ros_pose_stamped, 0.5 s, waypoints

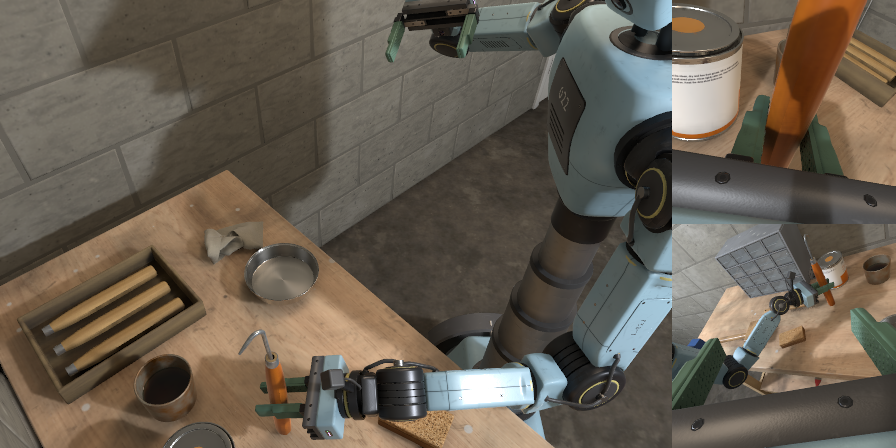R 323 -76 451, 26 91 -33, 89 -36 -28, 110. L 552 363 102, 96 -5 -28, -5 -100 0, 26. Camera 423 739 873, 4 -70 -71, -100 -5 0
right_pose: {position: {x: 0.3232, y: -0.0762, z: 0.4509}, orientation: {x: -0.719, y: -0.389, z: -0.403, w: 0.412}}
right_gripper: {position: 0.1100}
left_pose: {position: {x: 0.5519, y: 0.3629, z: 0.1019}, orientation: {x: 0.800, y: -0.019, z: 0.600, w: 0.015}}
left_gripper: {position: 0.0262}

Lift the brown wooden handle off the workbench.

right_pose: {position: {x: 0.3327, y: -0.0634, z: 0.4363}, orientation: {x: -0.731, y: -0.404, z: -0.386, w: 0.392}}
right_gripper: {position: 0.1030}
left_pose: {position: {x: 0.5515, y: 0.3595, z: 0.1304}, orientation: {x: 0.801, y: -0.028, z: 0.598, w: 0.011}}
left_gripper: {position: 0.0000}
